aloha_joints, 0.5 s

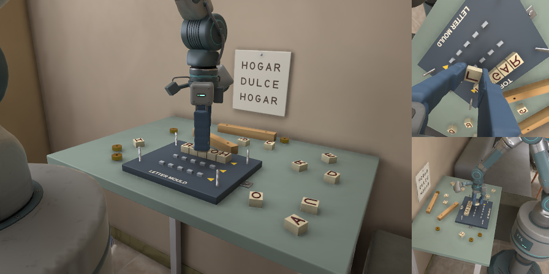R joints 53 28 121 -1 32 54, 301 -366 70, -1 0 -100, 96 -29 -1, 28. Torso joints 151. Base. Camera -348 -220 311, 92 -22 -32, -22 -97 2
[0.930, 0.483, 2.108, -0.013, 0.553, 0.950, 0.31, 0.151, 0.000, 0.000, 0.000]

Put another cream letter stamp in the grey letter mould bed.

[0.895, 0.506, 2.110, -0.003, 0.529, 1.475, 0.18, 0.151, 0.000, 0.000, 0.000]
